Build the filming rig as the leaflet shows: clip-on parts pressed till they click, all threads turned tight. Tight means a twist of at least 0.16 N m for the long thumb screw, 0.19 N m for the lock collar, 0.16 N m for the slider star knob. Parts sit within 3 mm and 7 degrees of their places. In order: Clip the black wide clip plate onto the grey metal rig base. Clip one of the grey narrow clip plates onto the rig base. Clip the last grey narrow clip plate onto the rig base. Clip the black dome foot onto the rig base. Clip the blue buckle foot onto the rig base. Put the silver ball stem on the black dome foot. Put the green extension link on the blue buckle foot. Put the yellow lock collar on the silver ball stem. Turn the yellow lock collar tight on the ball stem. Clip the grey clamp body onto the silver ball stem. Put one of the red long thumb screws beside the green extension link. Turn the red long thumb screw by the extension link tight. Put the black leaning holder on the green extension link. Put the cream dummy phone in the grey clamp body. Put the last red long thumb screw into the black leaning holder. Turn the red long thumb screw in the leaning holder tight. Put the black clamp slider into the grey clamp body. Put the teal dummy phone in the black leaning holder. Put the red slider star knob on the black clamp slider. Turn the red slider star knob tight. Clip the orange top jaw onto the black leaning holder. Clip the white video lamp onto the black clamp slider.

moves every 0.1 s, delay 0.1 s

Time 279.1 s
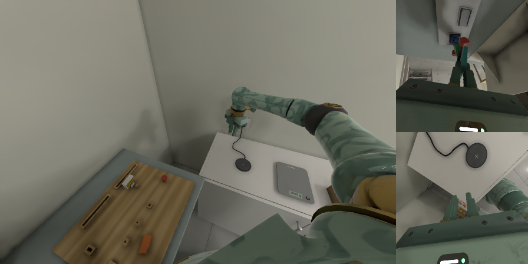C541 R546621384499600501548501412020e588555325 L335625196534582455592462500008e369548183

L500499498
hold
hold
L501501500
L502502500
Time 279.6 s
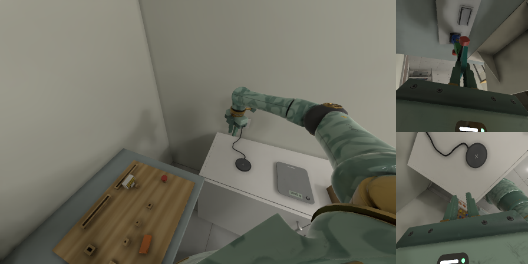C541 R546621384499600501548501412020e588555325 L334625196534582455592462500008e369548183

hold
hold
hold
L500500499500500500515
hold
